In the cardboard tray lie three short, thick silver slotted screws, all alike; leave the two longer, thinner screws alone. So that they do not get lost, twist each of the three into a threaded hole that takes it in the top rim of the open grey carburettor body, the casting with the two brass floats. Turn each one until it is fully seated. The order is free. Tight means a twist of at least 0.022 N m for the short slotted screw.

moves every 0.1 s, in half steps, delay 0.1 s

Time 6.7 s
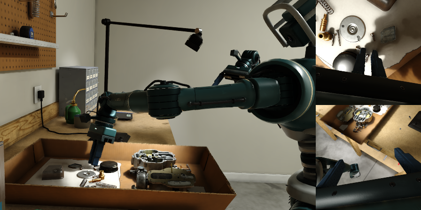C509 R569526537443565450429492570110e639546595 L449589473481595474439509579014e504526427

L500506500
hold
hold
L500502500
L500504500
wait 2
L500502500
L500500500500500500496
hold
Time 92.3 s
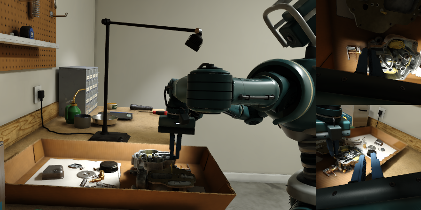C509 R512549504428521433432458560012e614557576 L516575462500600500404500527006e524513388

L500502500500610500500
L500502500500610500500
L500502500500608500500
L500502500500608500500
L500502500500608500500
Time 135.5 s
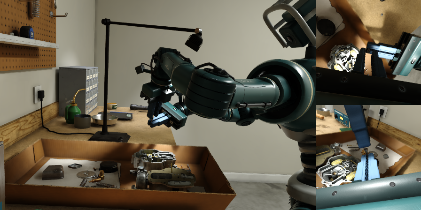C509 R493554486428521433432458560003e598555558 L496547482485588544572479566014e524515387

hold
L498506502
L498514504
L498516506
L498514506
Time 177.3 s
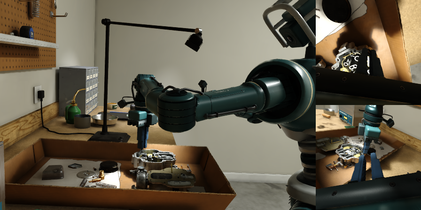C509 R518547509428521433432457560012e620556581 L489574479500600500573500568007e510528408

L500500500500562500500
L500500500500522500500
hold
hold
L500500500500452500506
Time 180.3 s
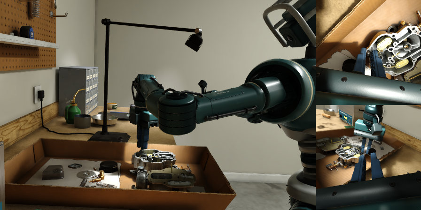C509 R518547509428521433432458560012e620556581 L489574479500600500578500437013e511530408

L500500500500392500497
L500500500500406500497
L500500500500484500500e498492502
L500500500500566500500
L500500500500602500500
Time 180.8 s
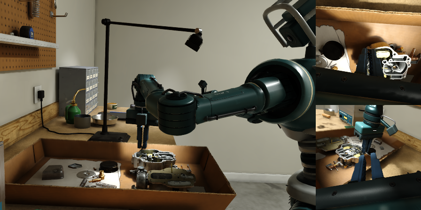C509 R518547509428521433432458560012e620556581 L489574479500600500594500467007e510530408

L500500500500608500500
L500500500500608500500
L500500500500608500500
L500500500500610500497
L500500500500610500500
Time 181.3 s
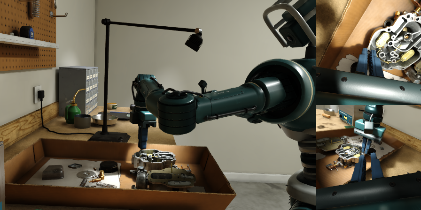C509 R518547509428521433432458560012e620556581 L489574479500600500520500402007e511530408

L500500500500610500500
L500500500500608500500
L500500500498608500500
L500500500498608500500e498494502
L500502500500610498500
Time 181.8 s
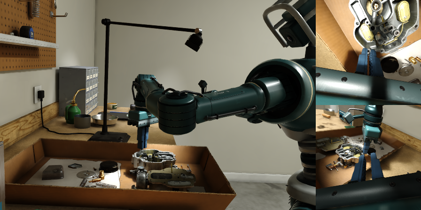C509 R518547509428521433432458560012e620556581 L489574479499600500426499433006e510529408

L500502500500610498500
L500500500500610500500
L500500500500608500500
L500500500498608500500
L500500500498608500500
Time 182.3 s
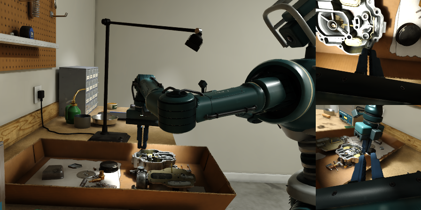C509 R518547509428521433432458560012e620556581 L489574480500600500405500531006e510529408

L500500500500610500500
L500502500500610500500e500492498
L500502500500610500500
L500502500500608500500
L500502500498608500500
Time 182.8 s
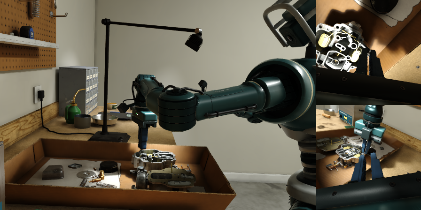C509 R518547509428521433432457560012e620556581 L489574480500600500478500598006e510528408

L500502500498610500500
L500502500500610498500
L500502500500608498500
L500502500500608500500
L500502500500602500500
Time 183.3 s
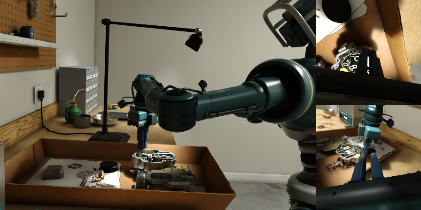C509 R518547509428521433432458560012e620556581 L489574479500600500573500568006e510528408

L500502500500564500500
hold
hold
hold
L500500500500454500506
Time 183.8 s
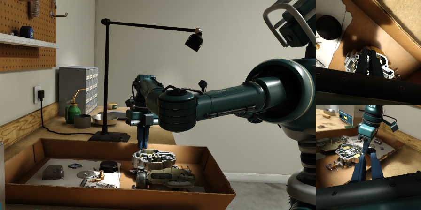C509 R518547509428521434432457560012e620556581 L489574479500600500589500545006e510528408

L500500500500406500500e500496498
L500500500500390500500
L500500500500392500500
L500500500500392500500
L500500500500390502500
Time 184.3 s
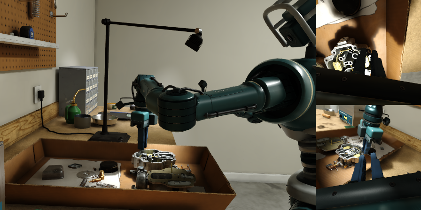C509 R518547509428521433432458560012e620556581 L489574479500600500514500599012e510528408

L500500500500390502500
L500500500500392500500
L500500500500392500500e498494502
L500500500500390500500
L500498500500390500500
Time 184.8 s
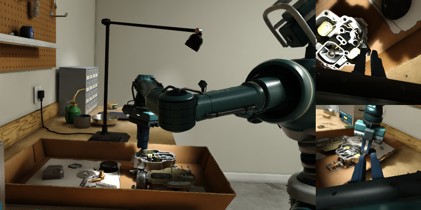C509 R518547509428521433432458560012e620556581 L489574480500600500421500562012e510528408

L500500500500392500500
L500500500500392502500
L500500500500390500500
L500500500502390500500
L500502500500392500500
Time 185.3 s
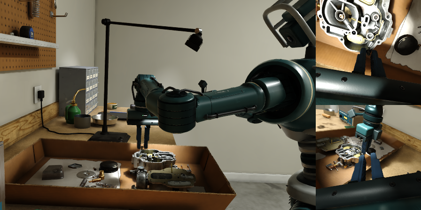C509 R518547509428521433432458560012e620556581 L489574479500600500407500463012e510529408

L500500500500392500500
L500500500500392500500
L500500500500390500500e500496498
L500500500500392502500
L500500500500392502500
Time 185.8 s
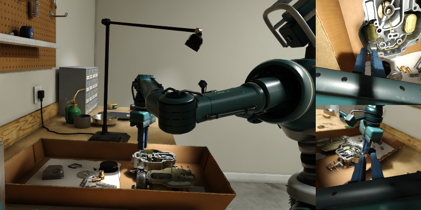C509 R518547509428521433432457560012e620556581 L489574479500600500485500401012e510529408

L500500500500390500500
L500500500500390500500
L500500500500392500500
L500500500502392500500
L500500500502390500497e500496500
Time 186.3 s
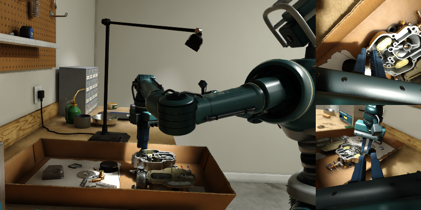C509 R518547509428521433432458560012e620556581 L489574479500600500577500437012e511531408

L500500500500390500500
L500500500500406502497
L500500500500484500500
L500500500500566500500
L500500500500602500500
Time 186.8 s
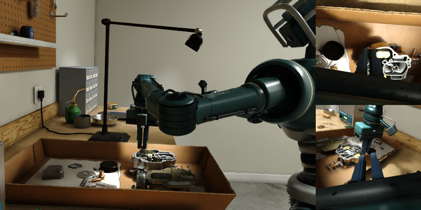C509 R518547509428521433432458560012e620556581 L489574479500600500595500467007e511530408

L500500500500608500500
L500500500500610500500
L500500500500610500500
L500500500498608500500e498492500
L500500500498608500500
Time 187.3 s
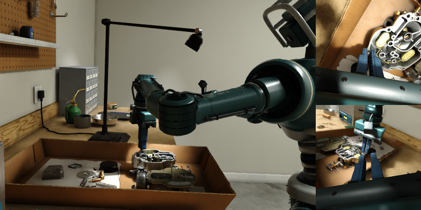C509 R518547509428521434432458560012e620556581 L489574479500600500520500402007e510530408

L500500500500608498500
L500500500500610498500
L500500500500610500500
L500500500500608500500
L500500500500608500500
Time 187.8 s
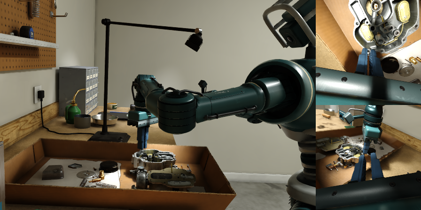C509 R518547509428521433432458560012e620556581 L489574479500600500425500434007e510529408

L500500500500608500500
L500500500500610500500
L500500500498610500500
L500500500498608500500e498490502
L500500500500608500500
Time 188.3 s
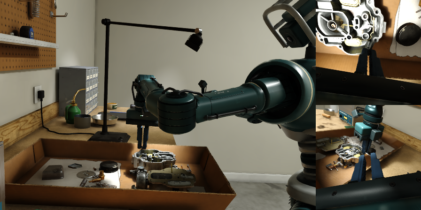C509 R518547509428521433432457560012e620556581 L489574480500600500405500530007e510529408

L500500500500610498500
L500500500500610500500
L500500500500608500500
L500502500500608500500
L500502500498608500500
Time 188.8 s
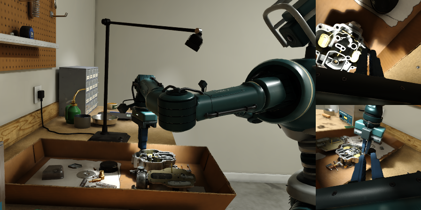C509 R518547509428521433432458560012e620556581 L489574480500600500478500598007e510528408

L500502500500610500500
L500502500500610500500
L500502500500608500500
L500502500498608500500
L500502500500602500500
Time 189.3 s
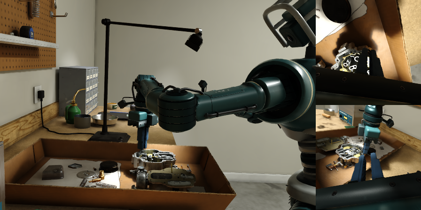C509 R518547509428521433432458560012e620556581 L489574479500600500573500568007e510528408

L500502500500564498500
hold
L500500500500502500500
hold
L500500500500492500506
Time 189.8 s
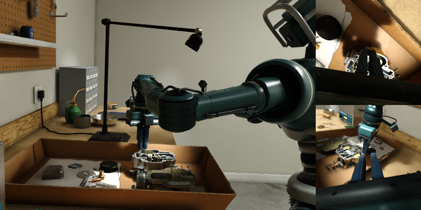C509 R518547509428521433432458560012e620556581 L489574479500600500589500545007e510528408

L500500500500454500500
L500500500500412500500e500496498
L500500500500394500500
L500500500500392500500
L500500500500392500500
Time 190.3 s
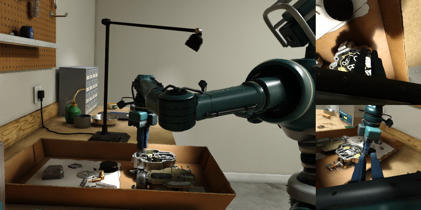C509 R518547509428521433432458560012e620556581 L489574479500600500534500594013e510528408

L500500500500390502500
L500500500500390502500
L500500500500392500500e500498498
L500500500500392500500
L500500500500392500500
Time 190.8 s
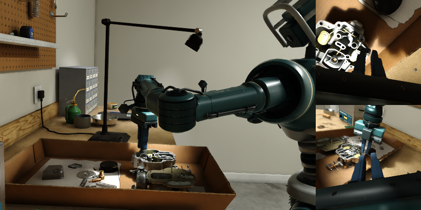C509 R518547509428521433432458560012e620556581 L489574479500600500436500577013e510528408

L500500500500392500500
L500500500500392500500
L500500500500390500500
L500500500500390500500e500496498
L500500500500392502500
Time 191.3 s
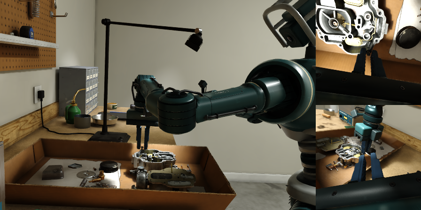C509 R518547509428521433432457560012e620556581 L489574479500600500401500483013e510529408

L500500500500392502500
L500500500502390500500
L500500500502390500500
L500500500500392500500
L500500502500392500500
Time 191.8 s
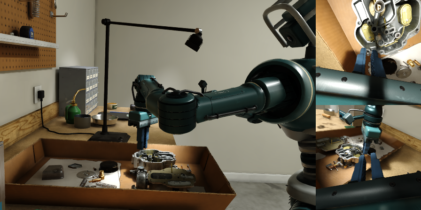C509 R518547509428521433432458560012e620556581 L489574479500600500464500407013e511530408

L500500500500390500500
L500500500500392500500e500498498
L500500500500392500500
L500500500500390500500
L500500500500390500500
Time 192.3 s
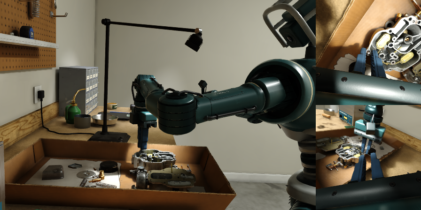C509 R518547509428521433432458560012e620556581 L489574479500600500563500422013e510530408

L500500500500392502497
L500500500500392502497
L500500500500406500497e500496498
L500500500500484500500
L500500500500566500500
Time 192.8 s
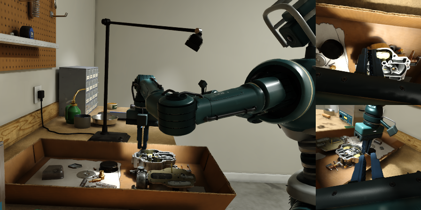C509 R518547509428521433432457560012e620556581 L489574479500600500599500485007e510530409

L500500500500602500500
L500500500500608500500
L500500500500610500500
L500500500500610498500
L500500500500608498500
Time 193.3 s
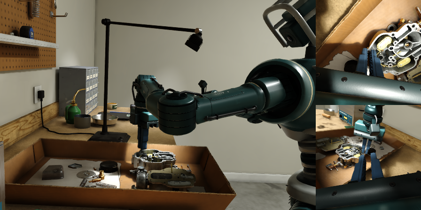C509 R518547509428521433432458560012e620556581 L489574479500600500539500408007e511530408

L500500500500608500500
L500500500500610500500
L500500500500610500500e498490502
L500500500500608500500
L500500500500608500500
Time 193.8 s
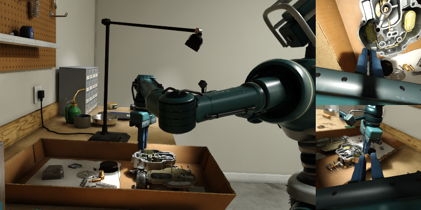C509 R518547509428521433432458560012e620556581 L489574479500600500441500419007e510529408

L500500500498610500500
L500500500498610500500
L500500500500608500500
L500500500500608500500
L500500500500610500500
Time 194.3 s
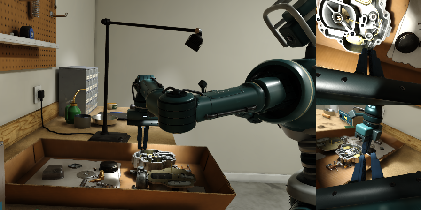C509 R518547509428521433432458560012e620556581 L489574479500600500401500510007e510529408

L500500500498608500500
L500500500498608500500
L500500500500610498500
L500500500500610498500
L500500500500608500500e500492496
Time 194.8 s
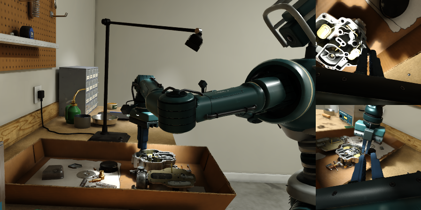C509 R518547509428521433432458560012e620556581 L489575479500600500459500591007e510529408

L500500500500608500500
L500500500500610500500
L500500500500610500500
L500500500500608500500
L500500500500608500500
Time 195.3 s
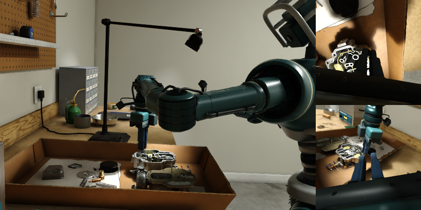C509 R518547509428521433432458560012e620556581 L489575480500600500558500582007e510528408

L500500500500602500500
L500500500500564500500
hold
hold
L500500500500500500500
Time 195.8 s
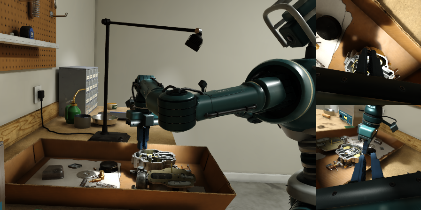C509 R518547509428521433432458560012e620556581 L489575480500600500589500545007e510528408

hold
L500500500500492500506
L500500500500454500500
L500500500500412500500
L500500500500394500500e500496498
L500500500500392500500
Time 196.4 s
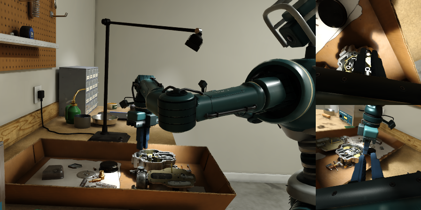C509 R518547509428521433432458560012e620556581 L489575480500600500552500585013e510528408

L500500500500392500500
L500502500500390500500
L500500500500390500500
L500500500500392500500
L500500500500392500500
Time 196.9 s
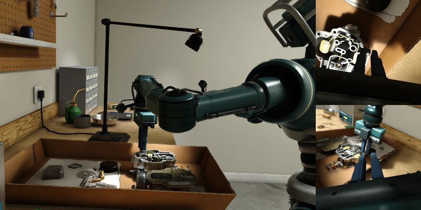C509 R518547509428521433432458560012e620556581 L489575479500600500453500588013e510529408

L500500500500392500500e500498498
L500500500500392500500
L500500500500390500500
L500500500500390500500
L500500500500392502500
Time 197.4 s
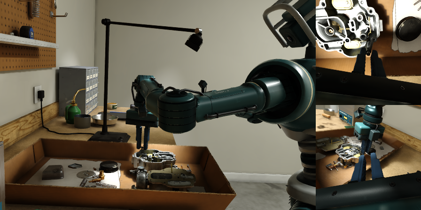C509 R518547509428521433432458560012e620556581 L489575479500600500400500504013e510529408

L500500500500392500500
L500500500500392500500e500496498
L500500500500390500500
L500500500500390500500
L500500500500392500500
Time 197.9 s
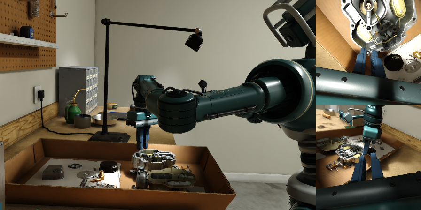C509 R518547509428521433432457560012e620556581 L489575479500600500446500416013e510529408

L500500500500392502500
L500500500500392502500
L500500500500390500500
L500500500502390500500
L500500500502390500500e500496498
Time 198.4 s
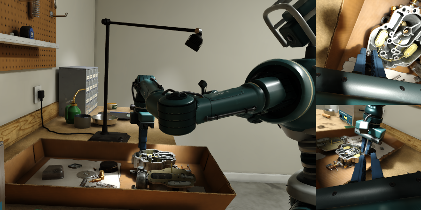C509 R518547509428521433432458560012e620556581 L489575479500600500546500411013e511530408

L500500500500392500500
L500500500500392500497
L500500500500392500497
L500500500500406500497
L500500500500482500500
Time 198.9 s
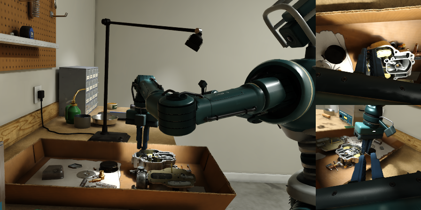C509 R518547509428521433432458560012e620556581 L489575479500600500599500489007e511531408

L500500500500566500500
L500500500500602500500
L500500500500608500497e500492496
L500500500500610500500
L500500500500610500500
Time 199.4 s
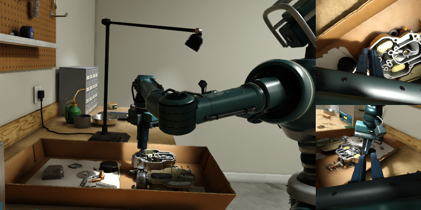C509 R518547509428521433432457560012e620556581 L489575479500600500558500418006e511530408

L500500500500608500500
L500500500498608500500
L500502500498610500500
L500502500500610498500
L500502500500608498500
